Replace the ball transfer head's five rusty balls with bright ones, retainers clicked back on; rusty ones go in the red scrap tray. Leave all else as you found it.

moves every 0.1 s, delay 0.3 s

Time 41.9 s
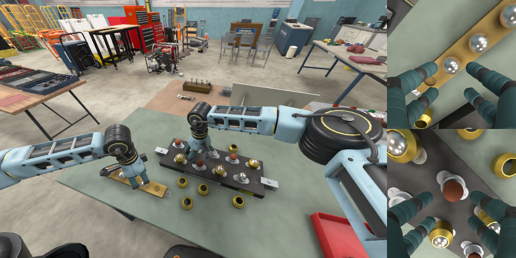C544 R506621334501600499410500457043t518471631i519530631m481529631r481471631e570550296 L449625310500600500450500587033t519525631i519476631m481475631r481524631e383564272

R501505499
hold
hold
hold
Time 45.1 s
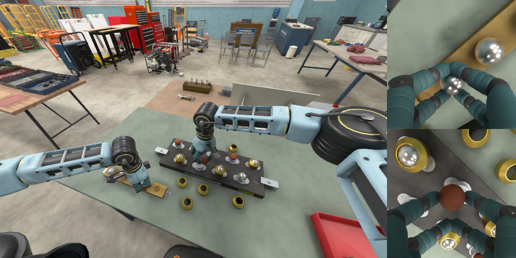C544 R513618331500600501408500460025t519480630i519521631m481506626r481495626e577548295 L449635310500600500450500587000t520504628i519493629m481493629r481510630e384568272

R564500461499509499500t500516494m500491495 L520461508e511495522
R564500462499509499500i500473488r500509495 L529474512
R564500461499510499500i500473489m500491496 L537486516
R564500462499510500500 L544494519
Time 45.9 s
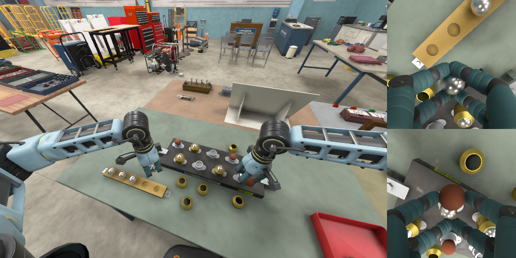C544 R554617308499600501402500480025t519480630i519521631m481506626r481495626e615544269 L463617317500600500450500587000t520504628i519493629m481493629r481510629e392566286

R562500461499510499500 L551499522
R562500461499510499500t500515495m500492496r500508496 L551499522
R562500461499510499500 L551500523
R563500461499509499500e487531426 L550500523
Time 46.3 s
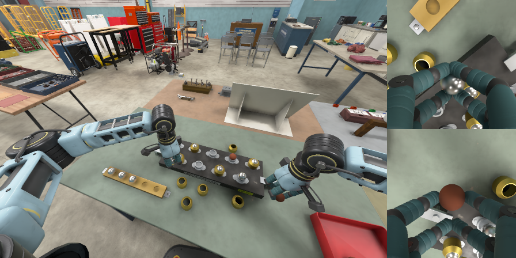C544 R576617296499600501400499491025t519480630i519521631m481506626r481495626e628551244 L480617325499600499450500587000t520504628i519493629m481493629r481510629e407570299

R563500461499509499500e480532432 L550500523
R562500462499509499500 L550499523
R562501461499510499500 L549499523
R562503461499510499500e476514459 L546499522
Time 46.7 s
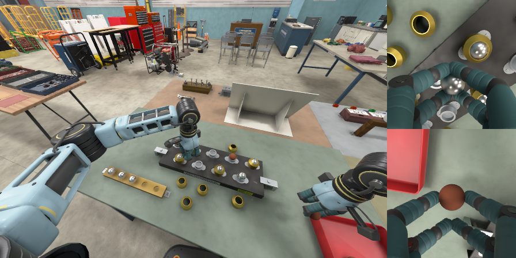C544 R597617284499600501400499502025t519480630i519521631m481506626r481494626e628561216 L498617334499600499450500587000t520504628i519493629m481493629r481510629e424570307

R561506462499509499500e478512467 L542501519
R555513465499508499500i500475490e482509476 L534506516
R546521471499507499500e487504483 L527513513
R532529479499505499500e492502490 L517520509
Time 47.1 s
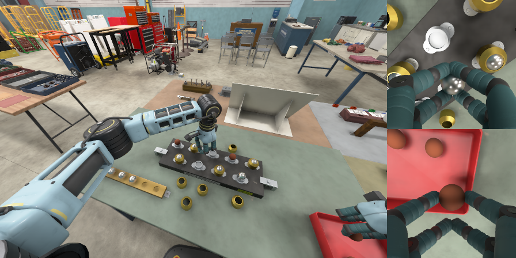C544 R618618272499600501401499513025t519480630i519521631m481506626r481494626e620570197 L514617342499600499450500587000t520504628i519493629m481494629r481510629e443568310

R519534487499503499500e496501495 L509525505
R508535493e499502500 L502523502
R503533496e500501500 L499519501
R500526497e501501502 L498511500
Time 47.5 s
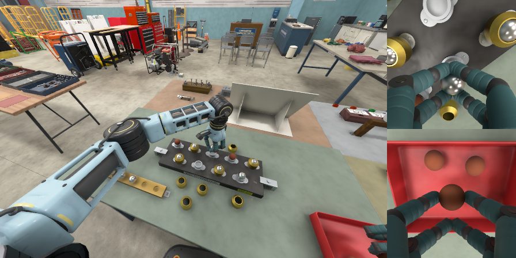C543 R633625264499600501402499520025t519480630i519521631m481506626r481494626e615572189 L523622346499600499450500587000t520504628i519493629m481494629r481510629e456568310

R499519498
R499510499
R499504499
hold
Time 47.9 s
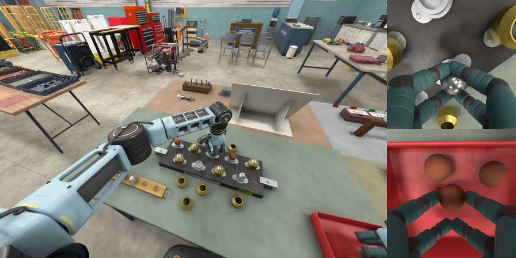C544 R635636262499600500402499521025t519480630i519521631m481506627r481494626e614573189 L524628347500600500450500587000t520504628i519493629m481494629r481510629e457571308

hold
hold
hold
R498499499 L498499499
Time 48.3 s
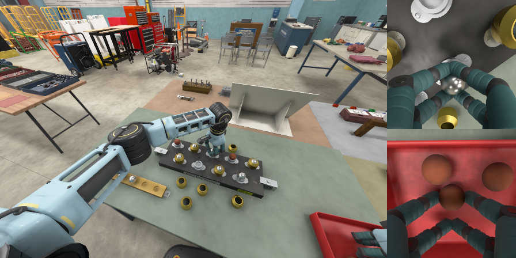C544 R635638262500600500402500521025t519480630i519521631m481506627r481494626e615573189 L524628347500600500450500587000t520504628i519493629m481494629r481510629e457571308

R497499500 L497499499
hold
hold
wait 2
R499500499t500508498i500487496m500496498r500504498 L498501499t499488493i500522487m500522486r500476486
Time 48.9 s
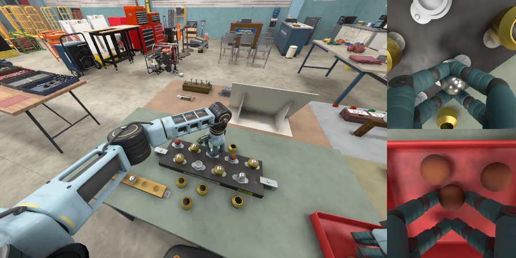C543 R634638263500600500402500521025t519480630i519521631m481506626r481494626e615573189 L524628347500600500450500587000t520504628i519493629m481494629r481510629e457571309

R499501499t500499500i500499500m500501500r500501500 Lt499500498i500508495m500508495r500490494
Rt500498500i500502500m500502500r500498500 Lt499515502i500490501m500489501r500508500
R499500499t500496500i500504500m500504500r500496500 Lt499518503i500483502m500483502r500514501
R499492499t500491500i500509500m500514502r500484502 Lt499521503i500481503m500481502r500515502
R499482499t500491500m500517503r500482503 L499498499t498512502m500485502r500512502
R498468500t500496500i500504500m500516503r500484503e499501499 L499491499t499504501i500495501m500495501r500504501
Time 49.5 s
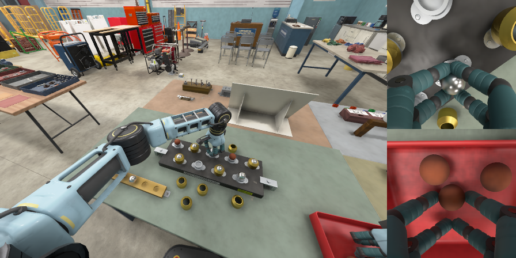C543 R634639263500600500402500521029t519478631i519523631m481508627r481493627e615573189 L523628347500600500450500587000t521507628i519491628m481492629r481511629e457571309

R497459501m500510502r500490502 L499483498t499499500i500500501
R492456506500499500500i500499500m500506502r500494502 L497476498i500502500m500502500r500499500
R485460512500497500500r500496501 L495474498
R475472522500495500500 L488480496
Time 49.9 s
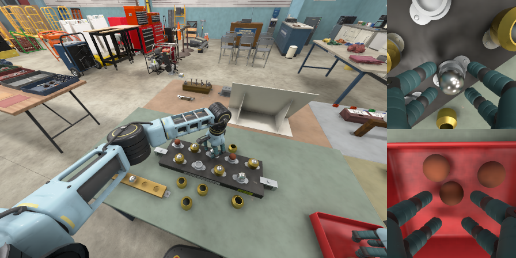C544 R634634263500600500402500521044t519470631i519530631m481523629r481477629e614572189 L523628347500600500450500587036t519526631i519474631m481473631r481526631e457571309

R467484530500493500500m500501500e518494525 L481488493
R458493538500491500500e522493534 L470495490
R451497543500490500500e525488543 L462499487
R447498547500489500500e527481552 L455499484
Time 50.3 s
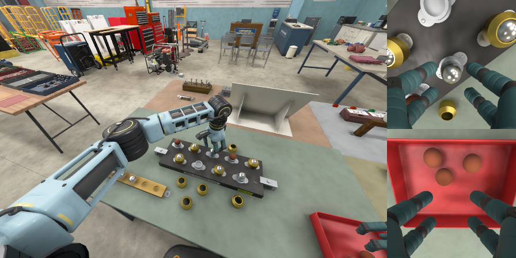C543 R630621266500600500402500518043t519470631i519530631m481529631r481471631e616571191 L522620347500600500450500587033t518525631i519476631m481475631r481525631e454568310

R446499548500489500500 L450500482
R446499548500488501500 L447500481
R446499548501488501500 L446500481
R446499549501488501500 L446500481
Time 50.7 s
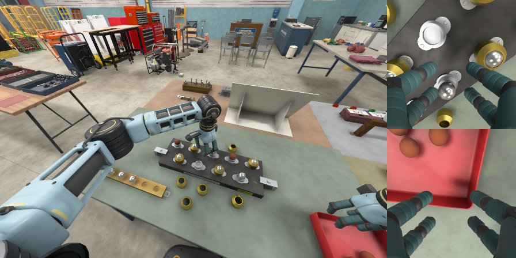C544 R615619280501600500400501507043t519470631i519530631m481529631r481471631e624567204 L511619343500600501450499587033t518525631i519476631m481475631r481525631e441569310

R445500549501489501500e498466577 L446500481
R445500549501489501500 L446500481
R446499549501489501500 L446500481
R446499549501489501500 L446500480
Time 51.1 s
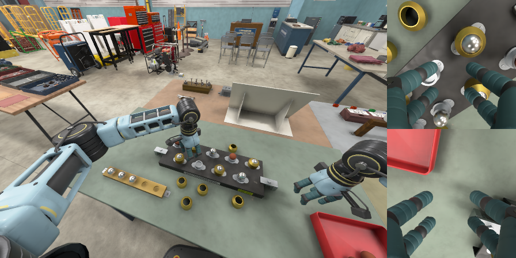C544 R597619296501600499400501494043t519470631i519530631m481529631r481471631e630557228 L494619336500600501450499587033t518525631i519476631m481475631r481525631e423570307

R445499549501489501500 L446500480
R445499550502488501500 L446500481
R445499549502488501500 L446500481
R446499549502489501500 L447500481
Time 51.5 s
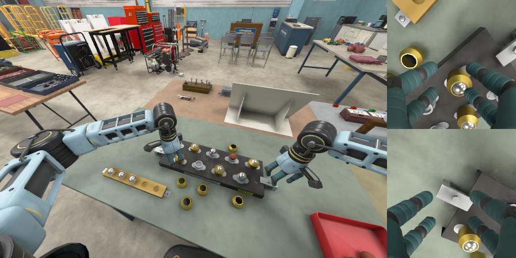C544 R579619313501600499402500481043t519470631i519530631m481529631r481471631e624547254 L476619330500600501450499587033t518525631i519476631m481475631r481525631e406570298

R448499547501489501500 L447499481
R454500542501490501500 L449500481
R462500535501492501500e459502532 L451500482
R472502525502494500500 L458502484
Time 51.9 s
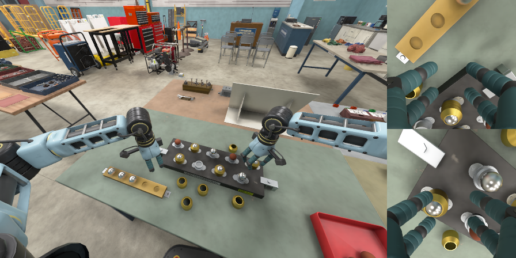C544 R561619329500600499405500468043t519470631i519530631m481529631r481471631e611545274 L459619323500600501450499587033t518525631i519476631m481475631r481525631e392567285

R482506517502496500500 L465505486
R491514509 L475513490
R497519504 L483521493
R500521501 L492524496
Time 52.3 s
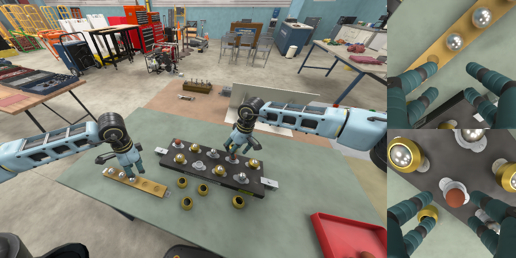C544 R547619341500600499409500458043t519470631i519530631m481529631r481471631e597545286 L442619317500600501450500587033t518525631i519476631m481475631r481525631e382562270

R501518500 L497522498
R501511499 L500514498
hold
hold
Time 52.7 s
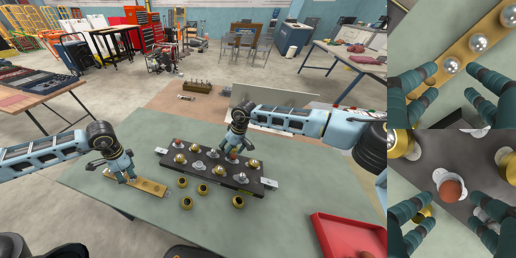C544 R545625344500600500410500457043t519470631i519530631m481529631r481471631e593548289 L435625314500600500450500587033t518525631i519476631m481475631r481525631e379560263

hold
hold
hold
hold
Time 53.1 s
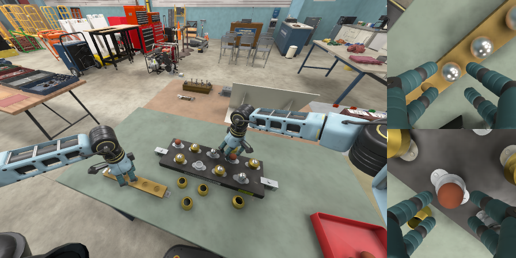C544 R544628344500600500410500457043t519470631i519530631m481529631r481471631e593550289 L435629314500600500450500587033t518525631i519476631m481475631r481525631e379561263

hold
R502500499 L502499499
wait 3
R501499499
hold
